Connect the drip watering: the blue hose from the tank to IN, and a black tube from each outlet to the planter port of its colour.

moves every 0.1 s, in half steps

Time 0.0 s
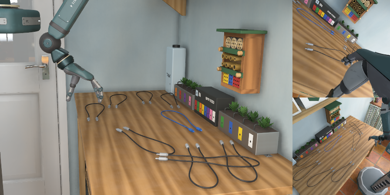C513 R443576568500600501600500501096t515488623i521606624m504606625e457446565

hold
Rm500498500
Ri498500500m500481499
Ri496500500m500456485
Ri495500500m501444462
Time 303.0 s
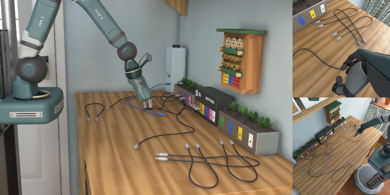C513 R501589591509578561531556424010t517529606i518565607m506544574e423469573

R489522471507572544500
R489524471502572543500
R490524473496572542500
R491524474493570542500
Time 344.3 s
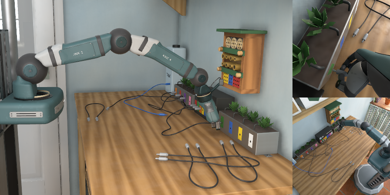C513 R578613614530570565512565425000t515538605i519559608m507545563e475524586

Rt505517489i503482488m500501498
Rt505513492i503486491
Rt504511494i502488493
hold
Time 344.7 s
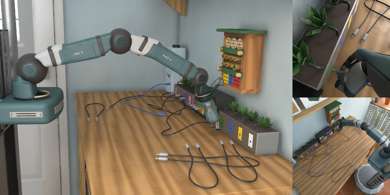C513 R578613614530570565512565425000t516537605i518559608m507546561e475524586

hold
Rm500499501
R499498498
hold
hold
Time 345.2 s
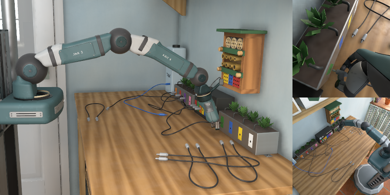C513 R578613614530570565512565425000t516537606i518559608m507545562e475524586

hold
R479496495
R457490489
R436486477498494494500t503513493i503487492m500500501
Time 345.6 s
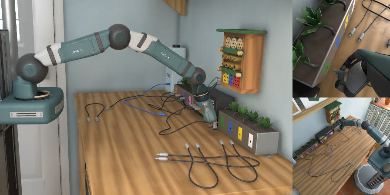C513 R575613613530570565512565425000t516537606i518559608m507545562e473518585

R427490464496488488500t503515491i504485490
R421496448493480480500t503518489i504482488
R419502435489474474500t504520487i505480486
R414506429483472470500t504522485i505478484
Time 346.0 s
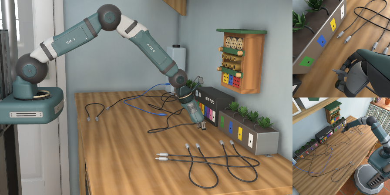C513 R558611603531569565531558424000t515537605i518558608m507545563e465500580

R413506427481472470500t505524483i505477482
R412504425477474468500
R413506427474476467500i505477482
R415506426472478468500
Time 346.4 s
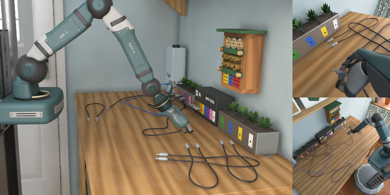C513 R540612587535571561557535426000t514538605i519558608m507545563e457491573

R417506429469480471500
R424506442468480469500
R440510464469480471500
R483514510480482482500
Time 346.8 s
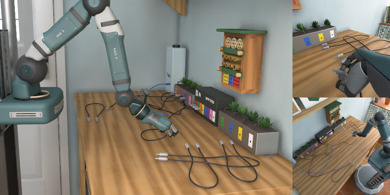C513 R524613575543575550572505430000t514538605i519558608m507545563e457490568

R526516553493482493500
R548516577499482498500t506523484i504478484
R550516580500484500500t506519487i504481487m500501499
R545518573500486500500t506521486i504480486
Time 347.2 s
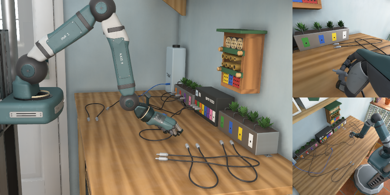C513 R530616586540576551579500439000t514538605i519558608m507545563e461495574

R541522567500488500500t507523483i505478483
R531526554500490500500t506524482i505477482
R521526539500494500500t506523484i505478484
R510516520t505521486i504480486
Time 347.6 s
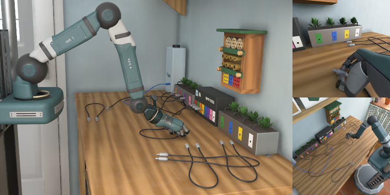C513 R538622599535576555584500446000t514538605i519558608m507546562e465501580

Rt505517489i503483489m500500499
R501504502500500500500t505513492i503486492
R500504500t505516490i503484490
Rt504515491i503485491m500500501
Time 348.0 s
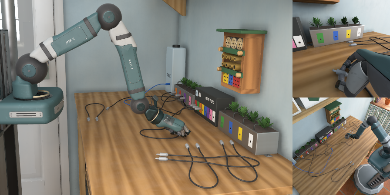C513 R539622600535576555584500447000t515537605i518558608m507546561e466502580

Rt501506497i501494497m500500501
Rt500499500i501501500
Rt499497500i500503500
Rt499495501i500504500m500500499
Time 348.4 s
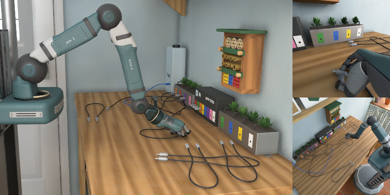C513 R539622600535576555585500447001t515536605i519560608m507546562e466502580

Rt499484502i498515499m500499504
Rt498477502i498522499m500498507
Rt499477501i498515499m500499507
Rt499483499i499506500m500499504
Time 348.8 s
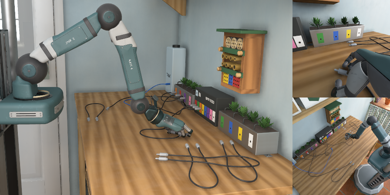C513 R539622600535576555584500446029t515518607i517579607m507544567e466502580

Rt500490497m500500503
R499502498m500500506
R499490498
R498472497t500496496m500499505
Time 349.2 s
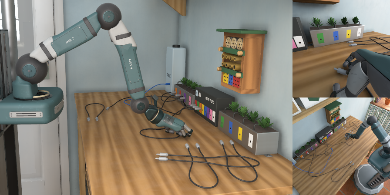C513 R539621600535576555584500447035t515512608i516579608m507544573e465501580

R495456489500502500500t501501498m500500502
R490452483500504500500t501503499
R489458481m500500499
R490468485500502500500t500502500
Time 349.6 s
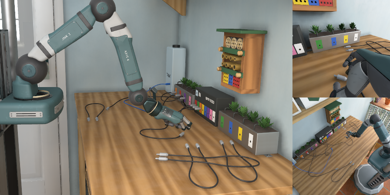C513 R537613598536576555584500445032t516514607i516579608m507544575e460494578

R493482490500502500500t500501500
hold
hold
hold
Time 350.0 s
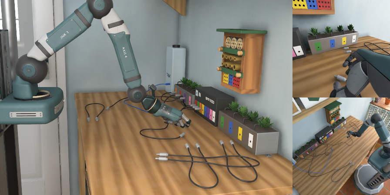C513 R536610596536576554583500444031t516515607i516579608m507543574e458492577

hold
hold
hold
hold
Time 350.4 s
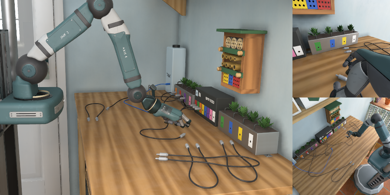C513 R536610596536576554583500444031t516515607i516579608m507543574e458492577

hold
hold
hold
hold
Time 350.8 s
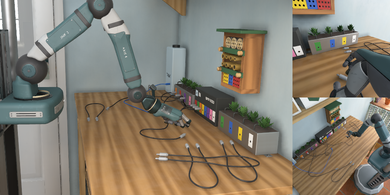C513 R536610596536576554583500444031t516515607i516579608m507543574e458492577

hold
hold
hold
hold
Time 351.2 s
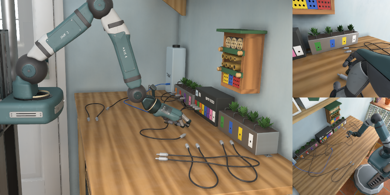C513 R536610596536576554583500444031t516515607i516579608m507543574e458492577

R492508481498502501500t501511499i501488500
R482518461497504502500
R477524455495506503500t501510499i501488500
R481520460497504502500t501507500
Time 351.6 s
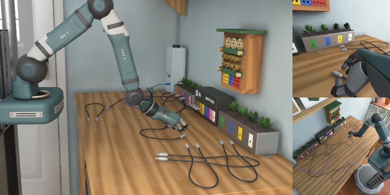C513 R533613590537577552582500442015t517525606i517567608m507543574e459492575

R490512475t500497500i501498499
R496506491498502501500t500505497i502490495m500500498
Rt500499500i500499500m499500500
Rt500502500m500500501
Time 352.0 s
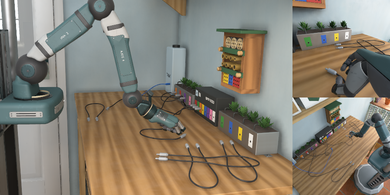C513 R532615587537578551581500441010t517528606i519561605m507543573e459493574

R503500500500500500500t501502500i500500501m500500501
R515508507500498500500t500501500i499502501
R528516515
R536524519500496500500
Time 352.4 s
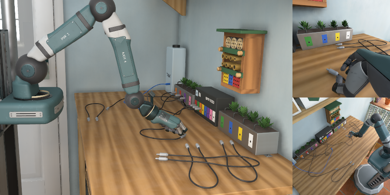C513 R535617589536578551581500442009t517529606i518563607m506543574e461495574

R533526518i500501500
R523526511
R510526503
R502518499
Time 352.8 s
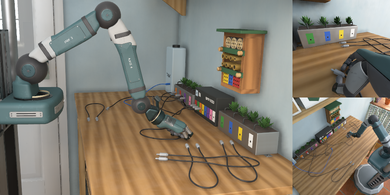C513 R540622591536578551582500443010t517529606i518564608m506543574e465501576

R500506500
hold
Rt500500501
Rt500504501i500496501
hold
Rt499505500i500496500
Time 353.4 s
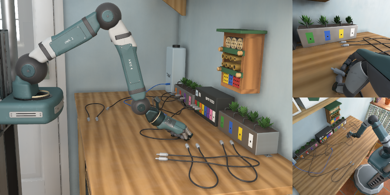C513 R540623591536578551582500443006t518531607i518562608m506543574e466501576

Rt499503500i500495500
Ri501495500
Rt500502500
Rt500499499i500499499
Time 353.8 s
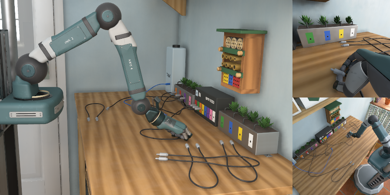C513 R540623591536578551582500443002t518534607i519558608m506543574e466501576

Rt500502498i500497498m500500497
R500504500
R504504492503504493500m500500497
R508504484505506489500m500500497
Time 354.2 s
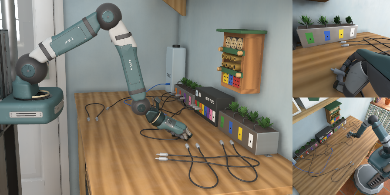C513 R540623591536578551582500443002t518534606i518558607m506543571e466502575

R510504480506508488500
R510504480506508488500m500500497
hold
hold
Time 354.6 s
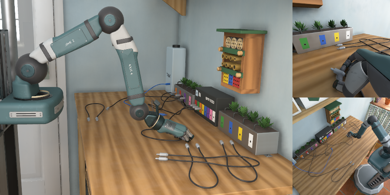C513 R542623587545572552579495439002t519534605i518558607m507543568e468505574

Rm500501498
hold
Rt499504499i501495498m500501499
Rt499512494i502488493m500500501
Rt501521488i504480487m500500501
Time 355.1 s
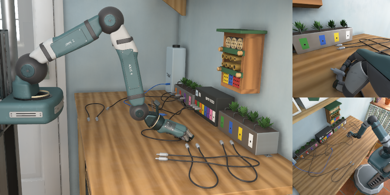C513 R542623587545572552579495439001t519534605i519557607m507544566e468505574

Rt502525484i506477483m500500499
Rm500500497
Rt502525484i505477482
Rm500501498
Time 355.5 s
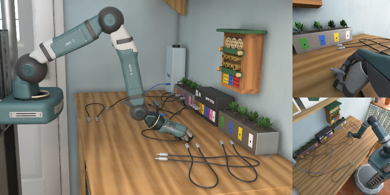C513 R542623587546572552579495439000t519535605i519557607m507544564e468505574

Rm500501498
R502500499
R504478502
R507454507505502504500
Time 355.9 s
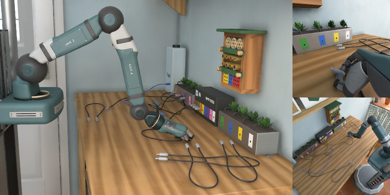C513 R542623587545572552579495438000t519536605i519557608m507545563e467503574

R521436522517508510500t502522486i505478484
R534436537528514519500t501518489i504481487m500501498
R541452544534520527500t501514492i503485490
R540472545537526530500t501512494i503487492
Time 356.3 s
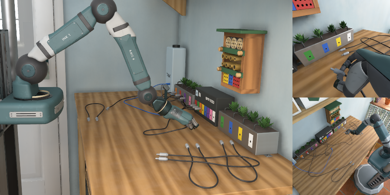C513 R549609594542568560572516432001t518536606i519557608m507546561e461495576

R536488540537530530500t501514492i503485490m500499500
R535498539533530533500t502517490i504483488m500499501
R534504537531532532500t502519488i504481486
R534506537529534531500t503522486i505479484m500500501
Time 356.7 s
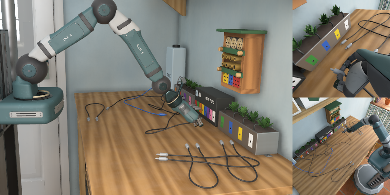C513 R555608602541562567552544427000t518536606i519557608m507545561e462496580

R537508535525534529500t503524484i505477482
R542510534521532526500t504525483i506476481
R548516529515524521500
R554520523509516513500
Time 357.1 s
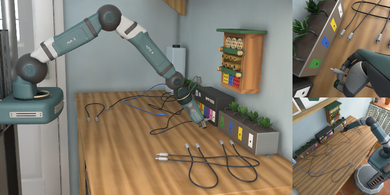C513 R563610609545559567524565427000t518536606i518557608m507545562e466504584

R552524517505508506500
R543520511
R525512507
R508504501t503522486i505479483
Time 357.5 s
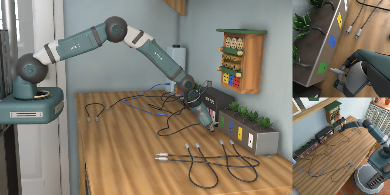C513 R574614613546559566517567428000t518536606i518557608m507545562e471513585

Rt502518489i504482487m500501499
Rt502514492i504485490m500501498
Rt501511494i502488492m500500499
Ri503488492m500499500
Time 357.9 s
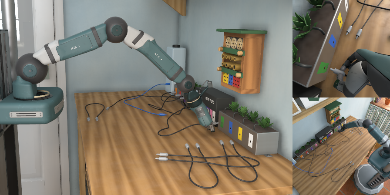C513 R574614613546559566517567428001t518535606i519557608m507546561e471513585

hold
hold
hold
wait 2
Rt503512494m500500501
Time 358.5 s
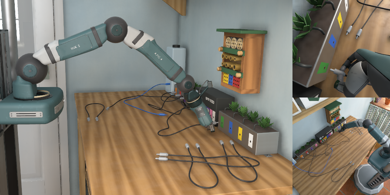C513 R574614613546559566517567428001t517535606i519556607m507545561e471513585

R503500500499500506500
R506498501494496519500
R511498502491492526500
R514498502493494517500
